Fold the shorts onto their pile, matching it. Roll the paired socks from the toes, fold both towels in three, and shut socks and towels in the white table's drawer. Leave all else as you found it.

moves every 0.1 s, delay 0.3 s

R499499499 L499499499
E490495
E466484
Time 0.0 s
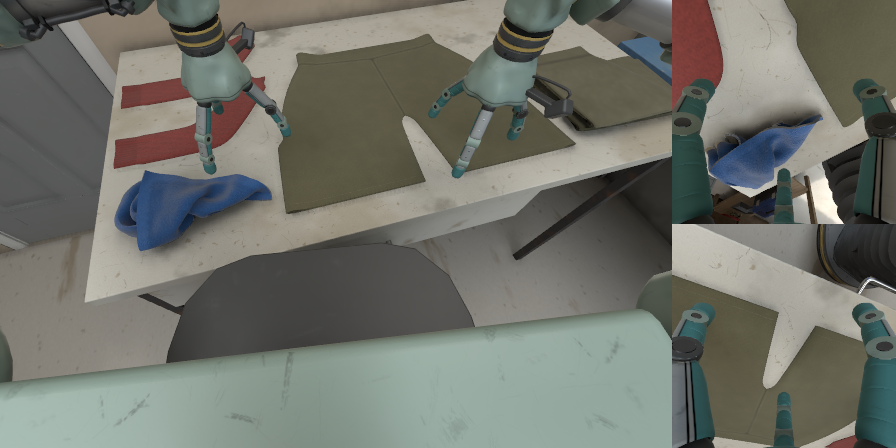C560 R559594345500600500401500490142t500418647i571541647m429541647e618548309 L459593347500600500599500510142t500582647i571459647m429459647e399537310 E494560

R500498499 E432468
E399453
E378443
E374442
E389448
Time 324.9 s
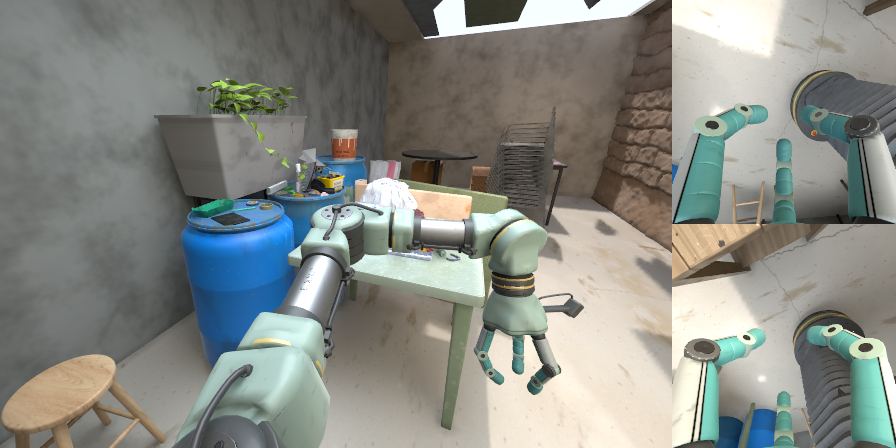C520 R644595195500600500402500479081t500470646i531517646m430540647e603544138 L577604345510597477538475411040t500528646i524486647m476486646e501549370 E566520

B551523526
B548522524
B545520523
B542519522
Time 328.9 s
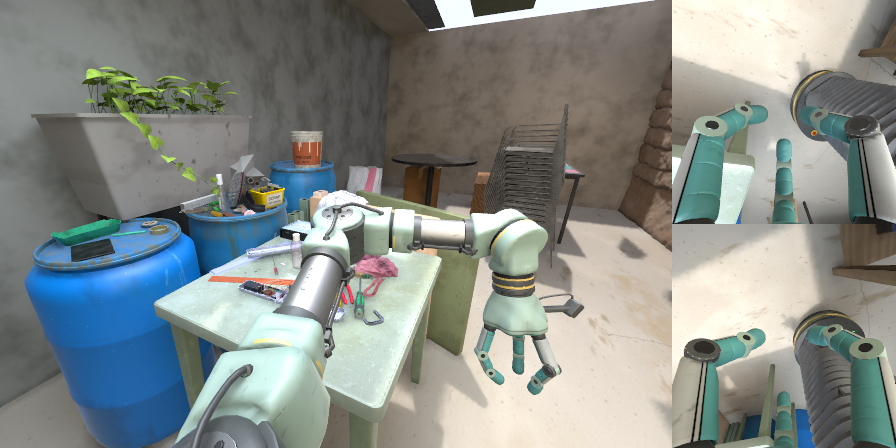C519 R645595195500600500402500479081t500470646i531517646m430540647e603544138 L578604345510597477538475411040t500528646i524486647m476486646e502549370 E566520

B563499485
B563498485
B562499485
B561499485
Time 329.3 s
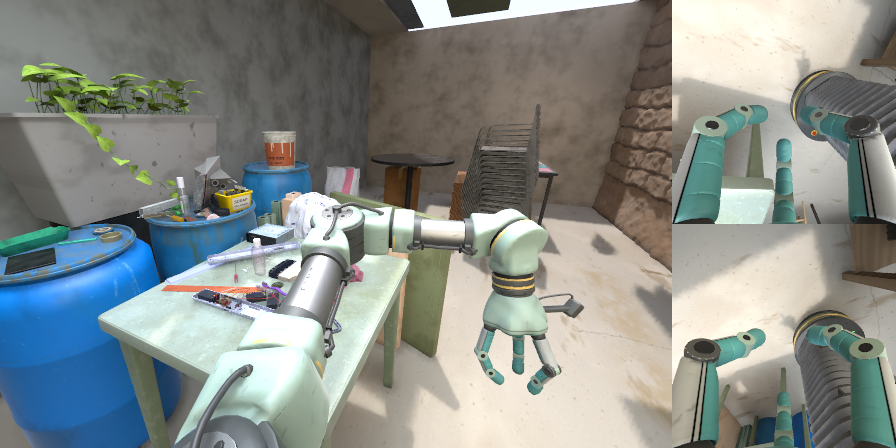C520 R645595195500600500402500479081t500470646i531517646m430540647e603544138 L578604345510597477538475411040t500528646i524486647m476486646e502549369 E566520

B560499485
B559499486
B557499487
B555499487
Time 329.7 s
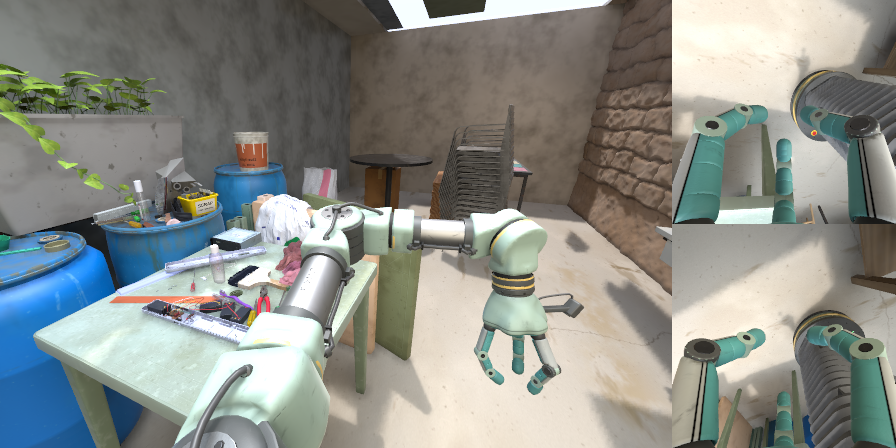C520 R644595195500600500402500479081t500470646i531517646m430540647e601544138 L578604345510597477538475411040t500528646i524486647m476486646e498549368 E566520

B553499487
B551499488
B548499489
B546499489
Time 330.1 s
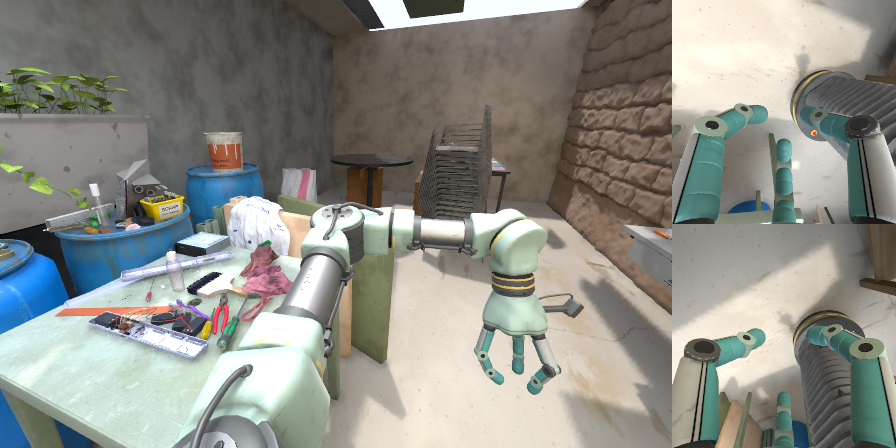C520 R644595195500600500402500479081t500470646i531517646m430540647e603544138 L577604345510597477538475411040t500528646i524486647m476486646e501549370 E566520

B543500489
B540500490
B537500491
B534499492
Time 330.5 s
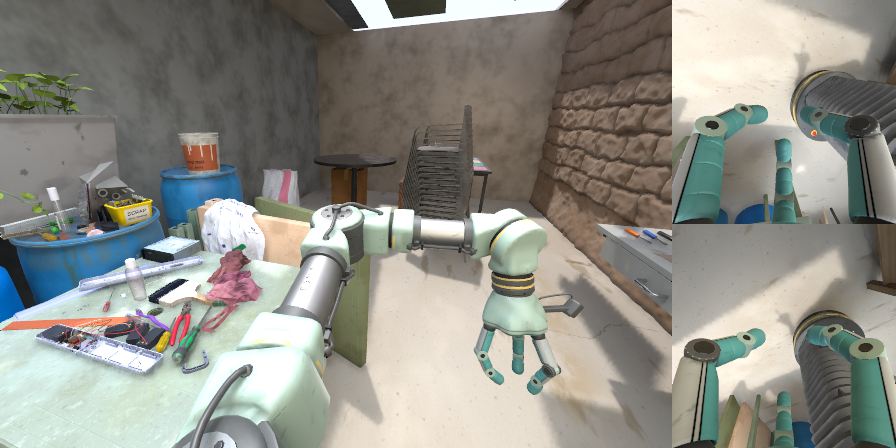C520 R644595195500600500402500479081t500470646i531517646m430540647e603544138 L577604345510597477538475411040t500528646i524486647m476486646e501549370 E566520

B530499493
B526500494
B523500495
B520500495
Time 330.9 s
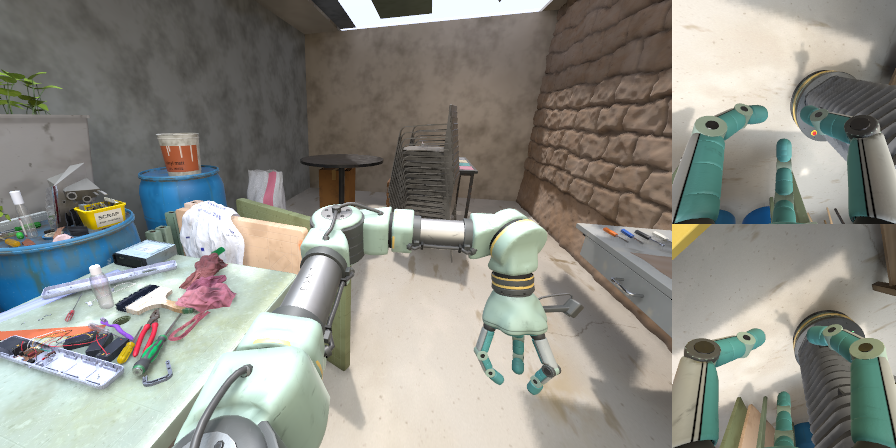C520 R644595195500600500402500479081t500470646i531517646m430540647e603544138 L577604345510597477538475411040t500528646i524486647m476486646e501549369 E566520

B516500496
B512500497
B508500498
hold
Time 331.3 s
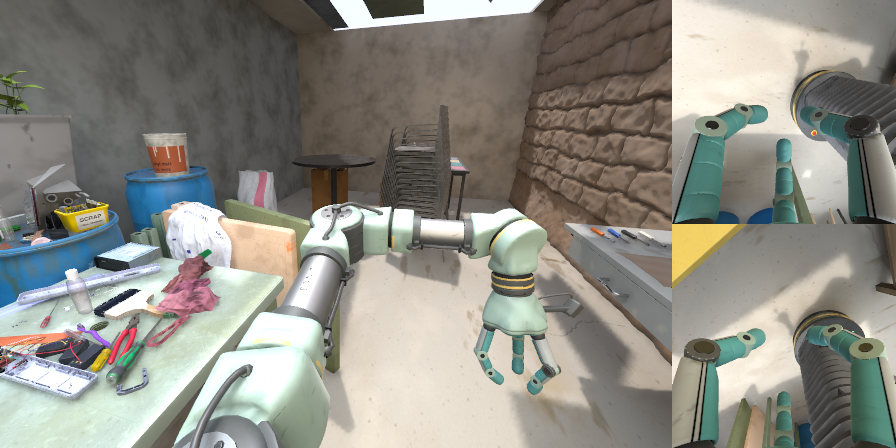C520 R644595195500600500402500479081t500470646i531517646m430540647e603544138 L577604345510597477538475411040t500528646i524486647m476486646e501549369 E566520

hold
hold
hold
hold
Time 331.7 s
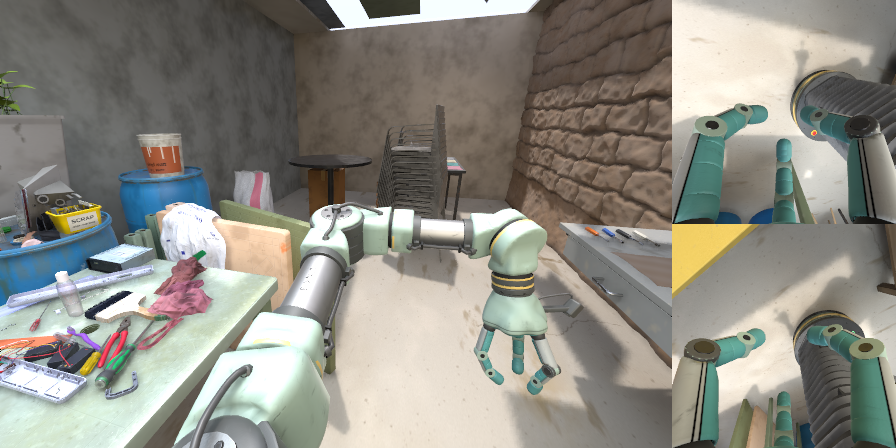C520 R644595195500600500402500479081t500470646i531517646m430540647e603544138 L577604345510597477538475411040t500528646i524486647m476486646e501549370 E566520

hold
E492502
E471504
E440508
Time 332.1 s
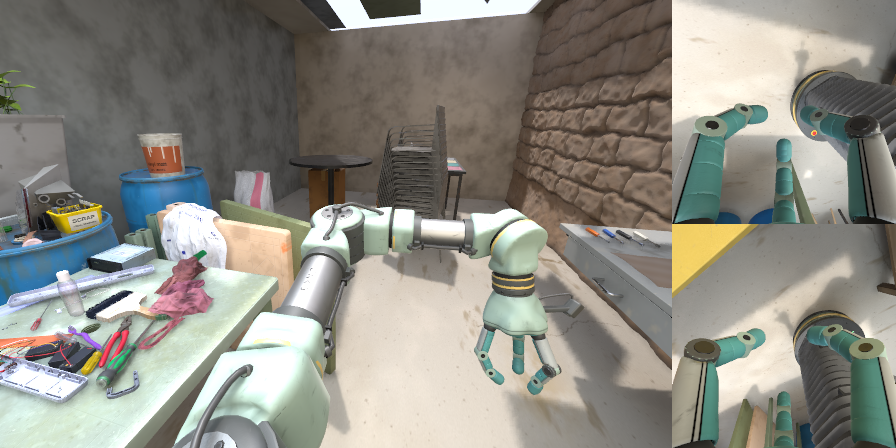C519 R645595195500600500402500479081t500470646i531517646m430540647e603544138 L578604345510597477538475411040t500528646i524486647m476486646e502549370 E566520

E406513
E377517
E355520
E344521
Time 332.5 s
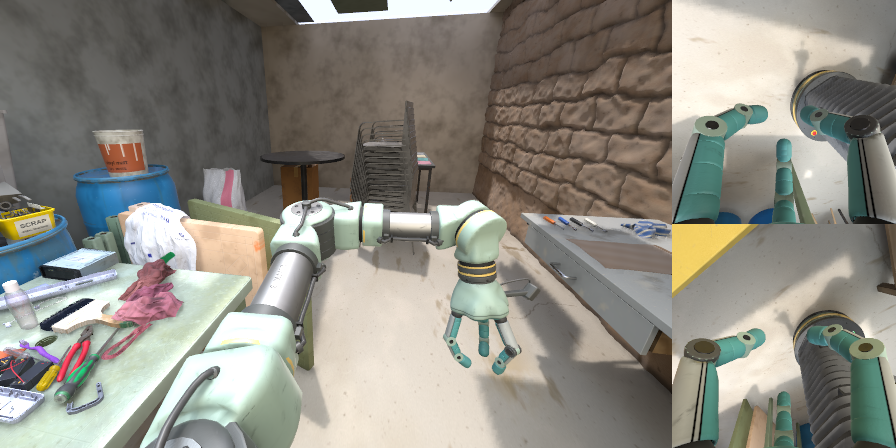C521 R648594215500600500406500466081t500470646i531517646m430540647e615544153 L561604354513597478550475417040t500528646i524486647m476486646e483549369 E558521

E344521
E356519
E378516
E409512
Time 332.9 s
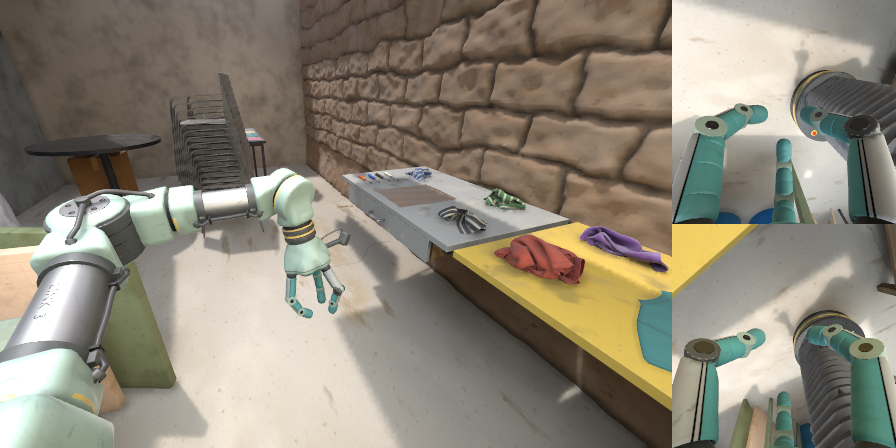C526 R625593311500600500447500415081t500470646i531517646m430540647e638542241 L471602365524597491591475466040t500528646i524486647m476486646e400547327 E519526

E444508
hold
hold
hold
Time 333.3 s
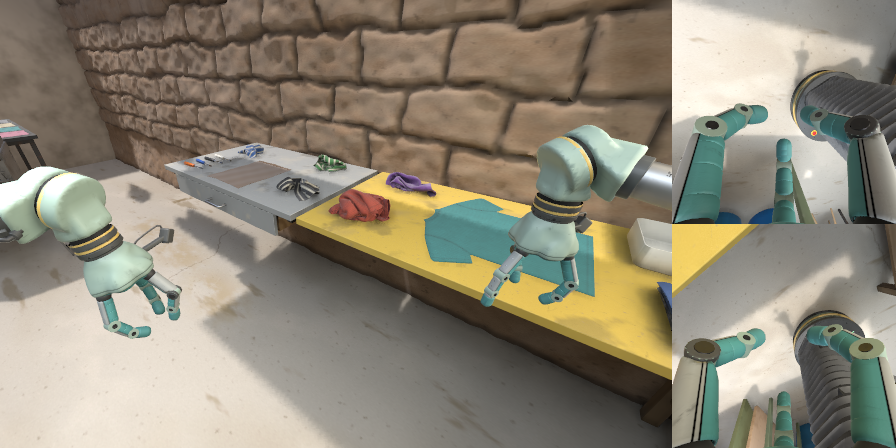C529 R579591356500600500489500401081t500470646i531517646m430540647e620541300 L416601339525597502596475508040t500528646i524486647m476486646e369546275 E494530

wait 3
E502499
E517495
E544487
E579476
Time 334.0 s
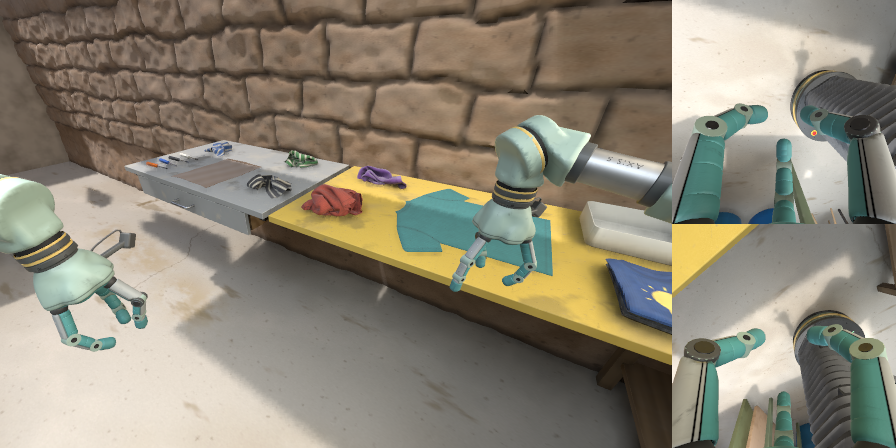C530 R574591359500600500493500400081t500470646i531517646m430540647e617541304 L412601336525597503596475512040t500528646i524486647m476486646e367546270 E492530

E611467
E634460
E645457
E641457
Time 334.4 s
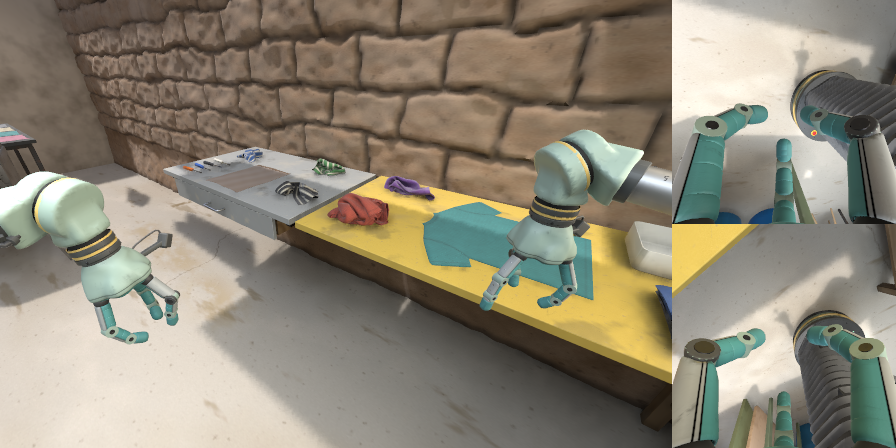C526 R598593343500600500474500404081t500470646i531517646m430540647e629542280 L434602351525597498596475493040t500528646i524486647m476486646e377547295 E503527

E624462
E595471
E559483
hold
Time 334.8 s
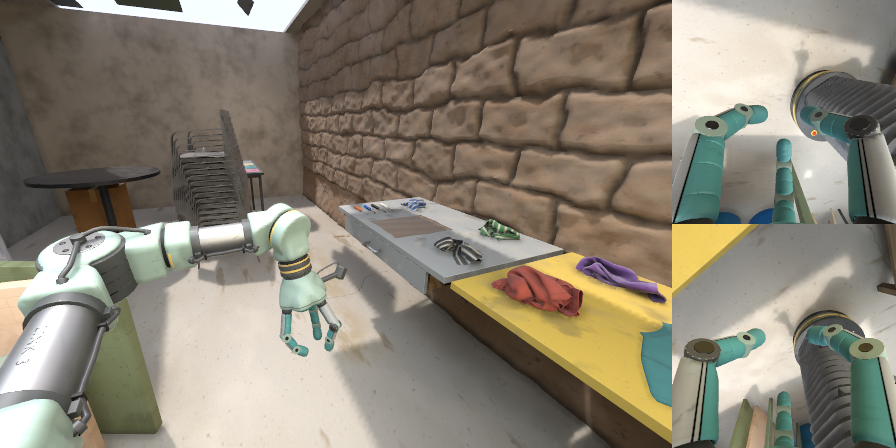C516 R643596270500600500425500434081t500470646i531517646m430540647e635545200 L512605368520597485577475441040t500528646i524486647m476486646e433550352 E537517

hold
hold
hold
hold
